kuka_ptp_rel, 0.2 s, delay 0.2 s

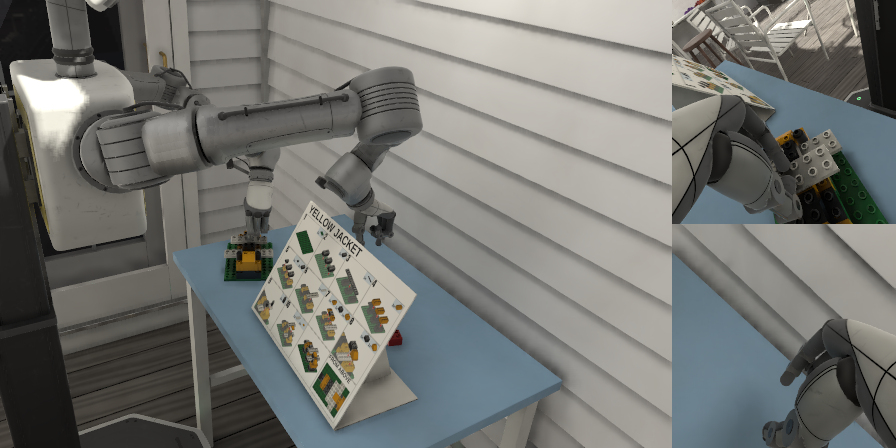R joints 97 51 -111 103 -128 42 -94, 629 -135 903, 0 0 -100, 98 18 0, 26, tips 14 21 134, 16 80 135, 7 47 80, -11 44 71. L joints 56 59 -75 120 102 -56 -52, 444 148 829, -10 4 -99, 39 92 0, 0, tips 18 -38 122, 19 -61 124, 7 -47 80, -11 -43 71. Torso joints 739. Base. Camera -99 -1097 1572, 49 74 -46, 85 -52 6

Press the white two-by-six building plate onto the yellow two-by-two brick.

R: PTP_REL {A1 -0.02, A2 -0.09, A3 -0.05, A4 -0.25, A5 0.19, A6 -0.15, A7 -0.19}
R: GRIP(26.1)
L: PTP_REL {A1 -0.73, A2 -0.72, A3 -0.34, A4 -1.16, A5 -0.50, A6 0.25, A7 -0.81}
L: SET_thumb({thumb_x 0.2, thumb_y -2.3, thumb_z 0.4})
